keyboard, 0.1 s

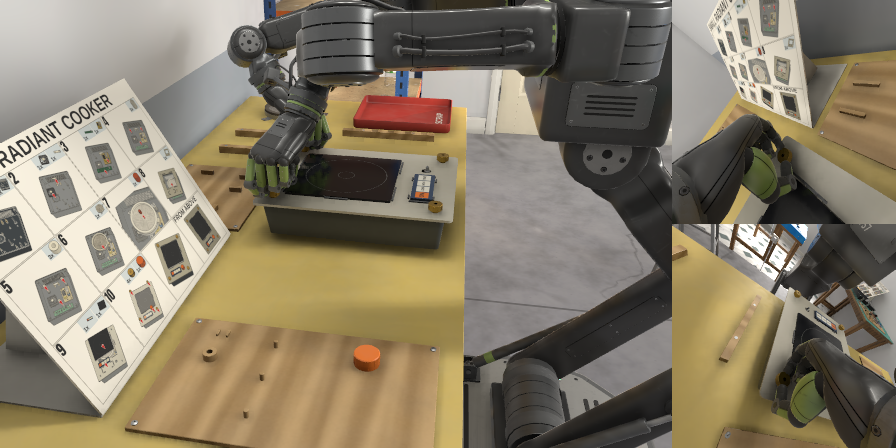R -64 438 1121, 0 100 1, 93 1 -37, 8, tips 17 30 106, 18 63 108, 7 43 73, -10 40 65, -21 39 59. L -104 438 916, 0 100 -1, 67 0 74, 8, tips 17 -30 106, 18 -63 108, 6 -43 74, -10 -40 66, -21 -39 59. Base. Camera 506, 0 47 88, 100 0 0

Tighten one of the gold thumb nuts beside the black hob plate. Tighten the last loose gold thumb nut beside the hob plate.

R> a1 e2 x8 thumb 0 1 0 ring 0 0 -1 little 0 0 -1 L> f1 e2 x8 thumb 1 -1 0
